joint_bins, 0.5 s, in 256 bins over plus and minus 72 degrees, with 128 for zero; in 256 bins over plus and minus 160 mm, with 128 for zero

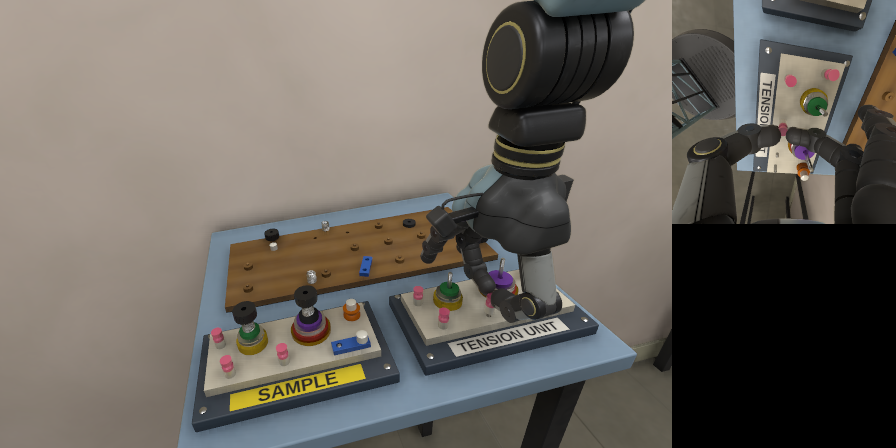R joints 12 17 -13 142 11 19 -8, 434 -168 61, 5 -3 -100, 88 -46 6, 5, tips 0 -16 158, 30 103 172, 0 12 160, -30 103 172. Torso joints 524. Base. Camera 307 201 382, 64 -59 -50, -71 -70 -8

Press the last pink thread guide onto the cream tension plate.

129 129 129 128 129 126 127 0 128 128 128 128 128 128 128 128 128 128 128 128 128 128 128 128
